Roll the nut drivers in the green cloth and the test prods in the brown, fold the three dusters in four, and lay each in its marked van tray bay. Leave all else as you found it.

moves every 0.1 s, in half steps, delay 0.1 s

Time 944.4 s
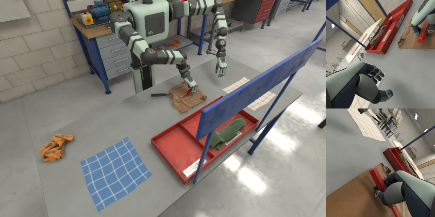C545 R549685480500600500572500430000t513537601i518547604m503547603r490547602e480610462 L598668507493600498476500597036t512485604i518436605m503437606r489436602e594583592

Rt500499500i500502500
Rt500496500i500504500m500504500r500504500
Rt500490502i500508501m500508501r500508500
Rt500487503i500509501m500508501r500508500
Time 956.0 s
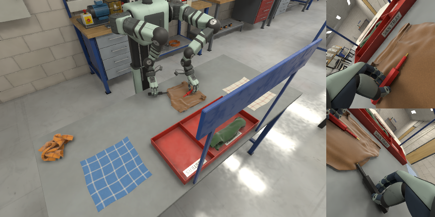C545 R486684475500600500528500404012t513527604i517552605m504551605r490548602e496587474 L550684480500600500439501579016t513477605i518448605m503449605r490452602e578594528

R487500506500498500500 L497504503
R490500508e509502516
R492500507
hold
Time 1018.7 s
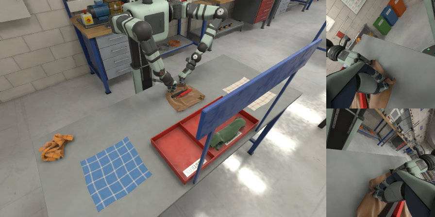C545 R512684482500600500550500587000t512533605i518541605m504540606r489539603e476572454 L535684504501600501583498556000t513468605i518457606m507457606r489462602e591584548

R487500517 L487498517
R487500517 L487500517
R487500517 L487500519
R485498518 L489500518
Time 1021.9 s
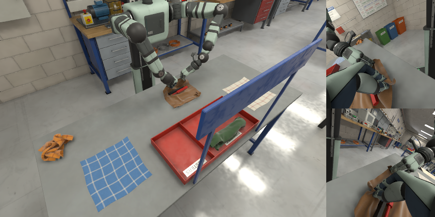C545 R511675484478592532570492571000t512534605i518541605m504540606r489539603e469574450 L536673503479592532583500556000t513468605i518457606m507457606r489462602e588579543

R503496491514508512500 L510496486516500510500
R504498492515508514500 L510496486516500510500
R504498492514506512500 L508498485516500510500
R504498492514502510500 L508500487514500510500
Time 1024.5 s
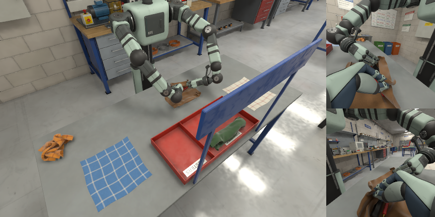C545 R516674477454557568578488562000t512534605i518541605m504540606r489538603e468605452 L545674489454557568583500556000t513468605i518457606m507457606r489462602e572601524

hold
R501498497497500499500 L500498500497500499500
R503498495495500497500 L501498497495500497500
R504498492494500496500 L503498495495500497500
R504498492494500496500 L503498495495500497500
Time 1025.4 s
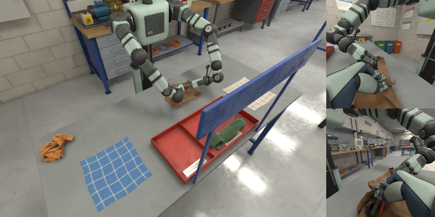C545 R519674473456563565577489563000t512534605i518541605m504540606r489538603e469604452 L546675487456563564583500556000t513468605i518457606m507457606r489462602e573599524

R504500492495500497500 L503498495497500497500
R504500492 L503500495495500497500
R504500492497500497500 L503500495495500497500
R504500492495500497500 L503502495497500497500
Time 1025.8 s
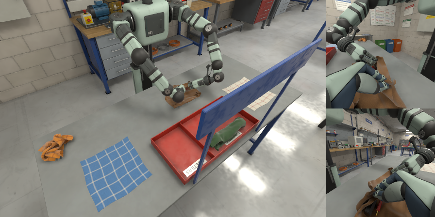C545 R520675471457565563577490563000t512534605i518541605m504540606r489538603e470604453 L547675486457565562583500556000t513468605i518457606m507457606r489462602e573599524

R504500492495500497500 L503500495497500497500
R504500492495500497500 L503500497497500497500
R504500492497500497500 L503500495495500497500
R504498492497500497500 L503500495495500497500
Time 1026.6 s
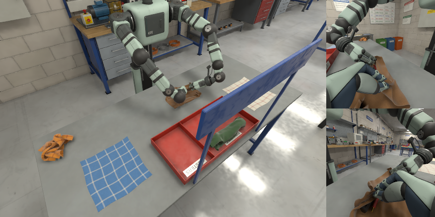C545 R522675468460569560577490563000t512534605i518541605m504540606r489538603e471605454 L549676483459569559583500556000t513468605i518457606m507457606r489462602e572599523

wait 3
R497498503
R495498504
hold
R497498503
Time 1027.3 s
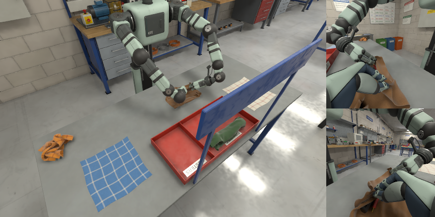C545 R522675468460569560577490563000t512534605i518541605m504540606r489538603e471605454 L549676483459569559583500556000t513468605i518457606m507457606r489462602e572599523

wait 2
Rt504527487i498485493m500492496r500501500 Lt503472486i498515493m497508495r500498500
Rt502512494i500499499m500502498r499509501 Lt501487494i499503498m497500498r499491501
Rt501494499i500511501m500514500r499516500 Lt500505499i500490500m497489500r499484500
Rt501487500i500515500m501516500r499517500 Lt501512500i500486500m498487500r499483500
Rt501484500i499515499m501515499r501511499 Lt501515500i500486499m499487500r501488500
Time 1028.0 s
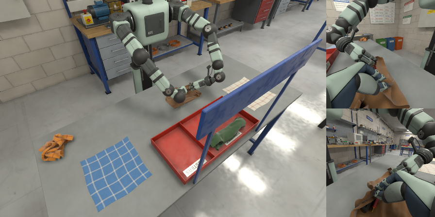C545 R522676468460569560577490563001t512534604i518547606m503547605r488549603e471605454 L549676483459569559583500556003t512468604i518453605m504452605r489451603e572599523

Rt500489501i499509500m501508500r501506499 Lt500510500r501494500
Rt500496500 Lt500503500i500497500m500497500
hold
Ri500499500
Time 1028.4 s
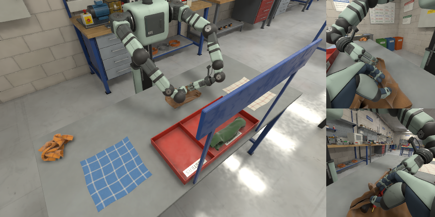C545 R522675468460569560577490563025t512520604i517558606m504558605r489557602e471605454 L549676483459569559583500556025t513480604i518441605m503442605r489442603e572599523

hold
hold
hold
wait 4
R501492496492500496500 L503494497494500496500
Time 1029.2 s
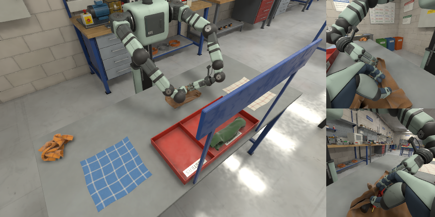C545 R522675468460569560577490563025t512520604i517558606m504558605r489558602e471605454 L549676483459569559583500556025t513479605i518442605m503442605r489442603e572599523

R505486488485502492500 L508488491487500492500
R505484484482504491500 L510484491484500488500
R503486484480504492500 L510484491484500488500
R497486484480504492500 L510484497483500487500
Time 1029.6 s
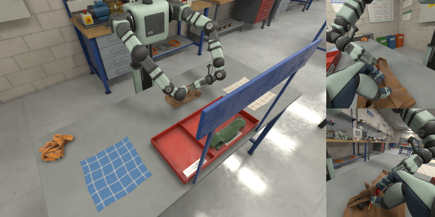C545 R524674465465577553577493563025t512520604i517558606m504558605r489558602e471596451 L551674481464577553583500556025t513479605i518442605m503442605r489442603e575593524

R491486486478506490500 L509486501481498485500
R487488487477506488500 L509486503481496485500
R487488487477506487500 L508488506481496485500
R487488485477506487500 L508488504478496484500
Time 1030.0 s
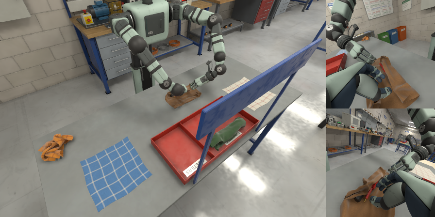C545 R523672461472586542579496561025t512520604i517558606m504558605r489558602e469586449 L553672480471586542582499557025t513479605i518442605m503442605r489442603e579586528

R487488485477508488500 L508488504478496484500e520476529
R487488485477508488500 L509488503481496485500
R487488487477506488500 L509490503481496485500
R487490487477506488500 L508490506480498483500
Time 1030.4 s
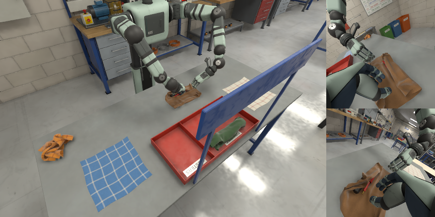C545 R521670457482594528582499557025t512520604i517558606m504558605r489558602e466574449 L556670480481594527580499560025t513479605i518442605m503442605r489442603e583579535

R487490487477506488500 L508490506481498485500
R491492492485504494500e489482499 L503492503487498492500
hold
hold
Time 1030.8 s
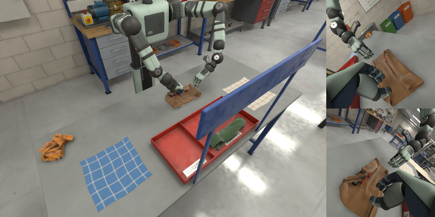C545 R519668454490599514585501553025t512520604i517558606m504558605r489558602e464566449 L558668480490598514579499561025t513479605i518442605m503442605r489442603e586575540

hold
hold
hold
R513506515494498496500 L498500520494500496500t500503500i500498500m500498500r500497500
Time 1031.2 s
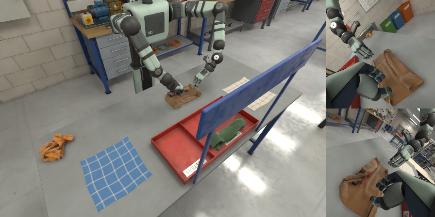C545 R519668454490598514585501553025t512520604i517558606m504558605r489558602e464566449 L558668480490598514579499561025t513479605i518442605m503442605r489442603e586575540

R530516526489496491500 L498500534489502493500t500506500i500494500m500494500r500493500
R536518533489496491500 L500500540487504492500t500509500i500491500m500491500r500491500
R536518533489498491500 L501502542487502492500t500511500i500489500m500489500r500490500
R534518533486498490500 L498502540489502491500t500512500i500489500m500489500r500489499
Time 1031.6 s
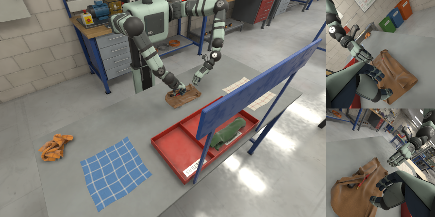C545 R524671458494600508584500555025t512520604i517558606m504558605r489558602e468567451 L558669486495600508580499560035t513484605i518437606m503437605r489436603e588572545

R531518530489496491500 L496502539489502491500t500510500i500491500m500491500r500490499
R521516519494498494500 L492504534
R509514510 L486506530r500497500
R506512504 L483506526
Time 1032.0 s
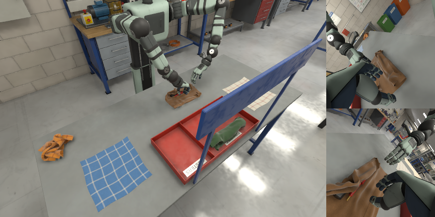C545 R531675464500600501583500556025t512520604i517558606m504558605r489558602e474569454 L558670494500600500580500559058t513496605i518425606m503425606r489425602e591571553

R504514505 L484506528
R504514505 L484506528
R504514505 L484506528e504510513
R501512504 L485504524e504508513
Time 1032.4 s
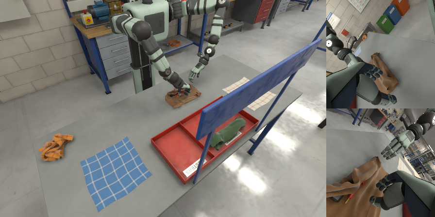C545 R533679465501600500583499556025t512520604i517558606m504558605r489558602e475573454 L554672500500600501580500559060t513497605i518425606m503425606r489424602e592571556

R499510503 L486502521
R497510503 L485500519
R496512501 L483502520
R496512501 L485504519
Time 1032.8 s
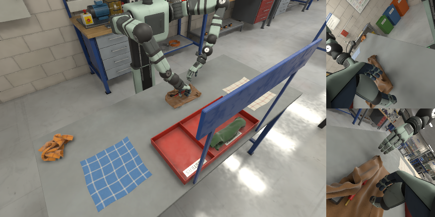C545 R533681465501600500583499556025t512520604i517558606m504558605r489558602e476575454 L552672504500600501580500559060t513497605i518425606m503425606r489424602e593572559

R497510503 L485502519
R497506503 L489500512
hold
hold
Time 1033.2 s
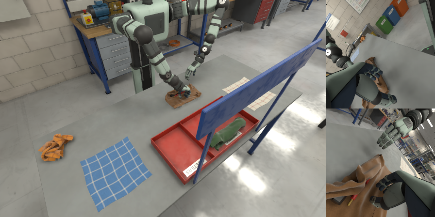C545 R533684466501600500583499556025t512520604i517558606m504558605r489558602e476577454 L549673508500600500581500559060t513497605i518425606m503425606r489424602e593572561

hold
hold
hold
L498500501
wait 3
R496498501
R494498506
R490498509
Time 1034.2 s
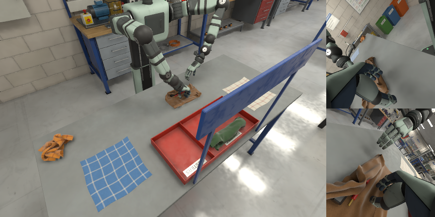C545 R533684466501600500583499556025t512520604i517558606m504558605r489558602e476577454 L549673508500600501581500559060t513497605i518425606m503425606r489424602e593573561

R490498509
R492498509498500501500
R490498509
R490498509
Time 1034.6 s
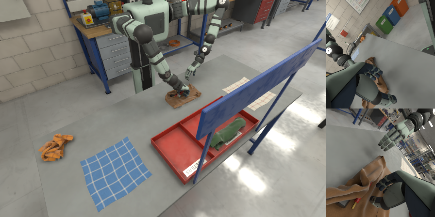C545 R532684467500600500583500556025t512520604i517558606m504558605r489558602e476576454 L549673508500600501581500559060t513497605i518425606m503425606r489424602e593573561

R490498509
R490500509
R490500509
R490498509
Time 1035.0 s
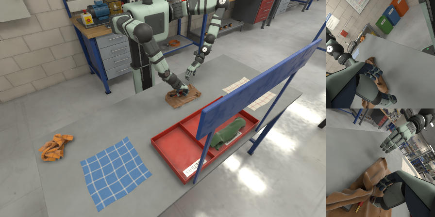C545 R530684469500600500583500556025t512520604i517558606m504558605r489558602e476575454 L549673508500600501581500559060t513497605i518425606m503425606r489424602e593573561

R492498509
R490498509
R491498511
R492500509
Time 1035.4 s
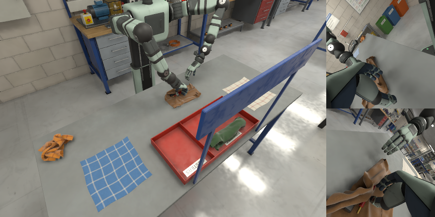C545 R529684471500600500583500556025t512521604i517558606m504558605r489558602e476574454 L549673508500600501581500559060t513497605i518425606m503425606r489424602e593573561

hold
hold
hold
hold
Ri501500499
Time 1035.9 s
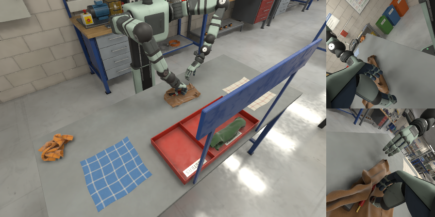C545 R528684472500600500583500556025t512521604i517558606m504558605r489558602e476574454 L549673508500600501581500559060t513497605i518425606m503425606r489424602e593573561

R497498499
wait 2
Ri500500501
hold
Rt500498500i500503500m499502500r500503500 Lt500502500i500497500m500497500r500498500
